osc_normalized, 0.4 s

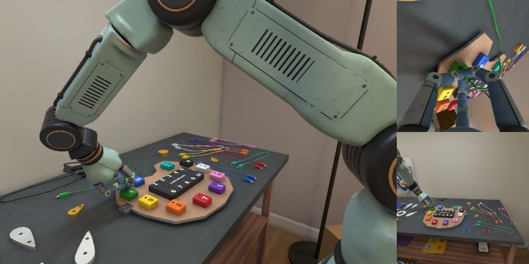R 526 18 815, 7 -59 -81, 1 -81 59, 2, tips 0 -4 143, 10 4 143, -10 4 144. Base. Camera 32 391 1143, 53 -80 -27, -83 -56 3

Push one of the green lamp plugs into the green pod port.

[0.001, -0.001, -0.019, 0.000, 0.000, 0.000, 0.60, 0.003, 0.044, -0.039, 0.001, -0.037, -0.027, -0.001, -0.014, -0.008, 0.000, 0.000, 0.000]
